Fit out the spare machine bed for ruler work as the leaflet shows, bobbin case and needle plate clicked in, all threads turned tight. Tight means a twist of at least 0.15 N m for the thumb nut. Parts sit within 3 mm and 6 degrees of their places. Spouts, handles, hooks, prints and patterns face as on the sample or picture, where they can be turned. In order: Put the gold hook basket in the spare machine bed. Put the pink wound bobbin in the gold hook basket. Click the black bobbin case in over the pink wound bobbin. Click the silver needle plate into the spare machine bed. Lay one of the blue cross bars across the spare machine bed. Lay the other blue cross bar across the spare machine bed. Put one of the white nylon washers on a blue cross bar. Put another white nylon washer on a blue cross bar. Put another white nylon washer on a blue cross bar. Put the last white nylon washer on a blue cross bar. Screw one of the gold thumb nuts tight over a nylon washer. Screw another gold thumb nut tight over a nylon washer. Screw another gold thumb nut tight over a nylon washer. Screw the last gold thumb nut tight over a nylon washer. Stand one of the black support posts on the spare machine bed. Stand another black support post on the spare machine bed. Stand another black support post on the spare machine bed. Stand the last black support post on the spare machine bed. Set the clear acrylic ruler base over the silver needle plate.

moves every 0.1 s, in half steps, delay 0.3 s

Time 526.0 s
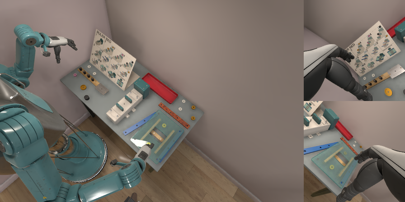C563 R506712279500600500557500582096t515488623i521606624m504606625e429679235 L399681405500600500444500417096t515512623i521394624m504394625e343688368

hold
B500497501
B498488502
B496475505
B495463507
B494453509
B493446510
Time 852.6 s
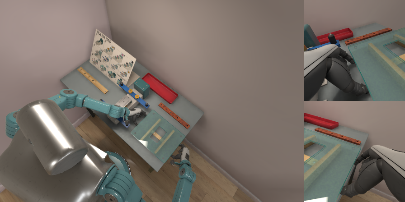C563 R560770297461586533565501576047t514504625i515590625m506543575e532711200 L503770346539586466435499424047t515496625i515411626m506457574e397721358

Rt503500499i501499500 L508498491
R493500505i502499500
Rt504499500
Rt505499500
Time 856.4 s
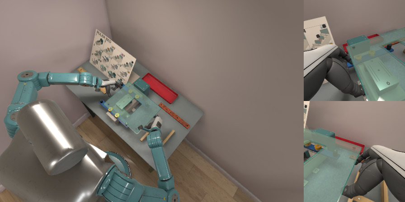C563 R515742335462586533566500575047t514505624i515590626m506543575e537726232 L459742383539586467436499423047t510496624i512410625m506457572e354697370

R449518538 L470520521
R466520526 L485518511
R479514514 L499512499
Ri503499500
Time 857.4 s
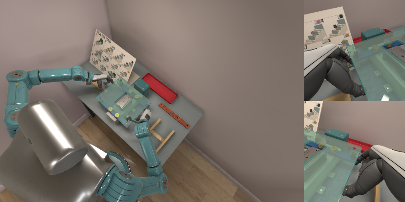C563 R501747347462586533566500575046t514505624i515589625m506543575e526736249 L445747394539586467436499423047t510496624i512410625m506457572e344693367

R490516499501498501500t505500500i504498501 L511514485
R490518502 L511518488
R490514505 L511514488
R490510505 L512510490
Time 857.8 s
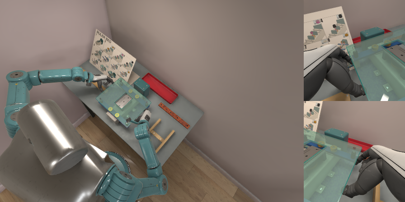C563 R501749346462586534566499575046t514506624i515590625m506543575e526736247 L446748394539586467436500423047t510496624i512410625m506457572e344693367

R490508505t505500501i503497501 L512506490
R490506505 L511506488
R490504505 L509504490
R489504503 L509504490
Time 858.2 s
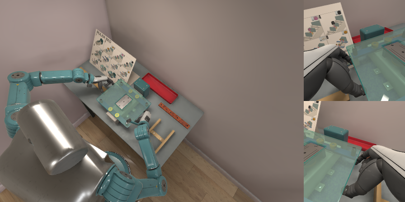C563 R501752346462586534567500575046t514505624i515590626m506543575e525737246 L446751394539586467436500423047t510496624i512410625m506457572e344695367

R489504503i503498500 L511502488
L511502488
hold
Ri503498500
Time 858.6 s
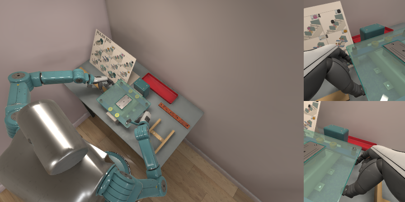C563 R501753346462586534566500575047t514504625i515589626m506543575e525737245 L446752394539586467436500424047t510496624i512410625m506457572e345695366

hold
Rt505501500
Rt505498500i503502501 L509500490m500500499
R494500500t504495500i503505501 L507500493t505501500i503500500m500499500
R497500497t504494500i503506501 L503500497t505503500i503498500m500500501
R503500494i503505500 L497500500t504505500i503496500m500500503
R508500491t503496499 L492500506t504505500i503496501
R516498485t501499500i500502500 L485498513t503505500i502496501
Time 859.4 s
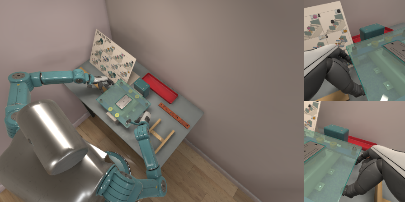C563 R501753346462586534566500575050t515502625i516592626m506543575e525737244 L446753394539586467435500424048t511496624i512410625m506456572e345695366

R525492479t499506501i498495501m500500498e524482476 L477492519t502502500
R529482475t498501500i497498499m500500499e530476473 L473480524t500501500
R531470474i498499499e530472476 L470468527t500499500i500501500
R530456473m500500501e532470480 L469456528
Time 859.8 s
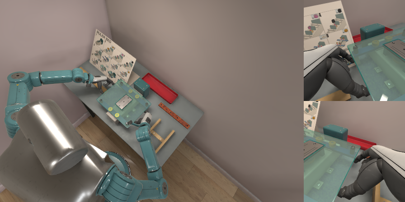C563 R503753344461586534566500575056t517498624i518596626m506543575e526736242 L444753395539586466435500424055t515501624i515405626m506457574e344695366

R529448475 L471448525t500499500
R525450479 L475448521
R518458486 L484458515
R510476492 L490476508
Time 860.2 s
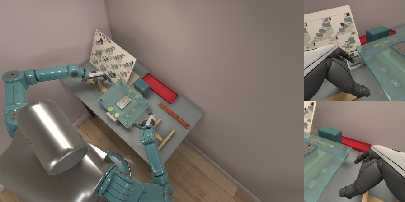C563 R509747339461586534565500576053t516500624i515594625m506543574e533730237 L438746400539586466434500424055t516501624i515406626m506456574e340691365

L497492503
R500498500
hold
R500500500 L500500500
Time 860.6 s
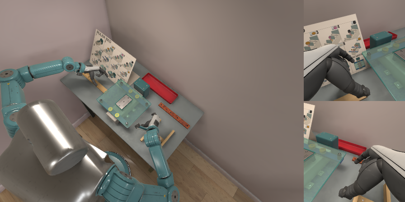C563 R513738335461586534565500576054t515499624i515594625m506543574e538726236 L434738404539586466434500424054t516500624i515406626m506456574e338688364

hold
hold
hold
hold
